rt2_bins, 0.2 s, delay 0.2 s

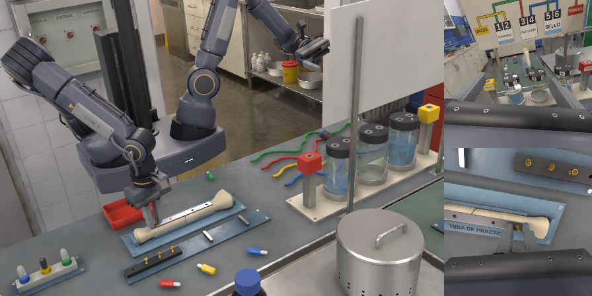R 420 -165 53, 0 0 -100, 25 -97 0, 17. L 318 544 299, 100 -4 -8, -6 -96 -28, 110. Base. Camera 1340 -429 741, -78 41 -47, 51 86 -9

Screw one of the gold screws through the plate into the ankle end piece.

0 128 128 128 128 128 127 255 128 128 128 128 128 128 0 128 128 128
